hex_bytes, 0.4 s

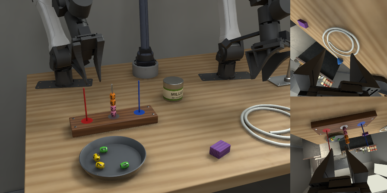R -149 356 825, 35 62 -70, 91 -4 42, 36. L 329 367 865, 4 84 -53, 68 37 63, 75. Camera 1277, 0 45 89, 100 1 0

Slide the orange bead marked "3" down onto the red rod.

8109C783E7BE6F4684852800800800800800800000
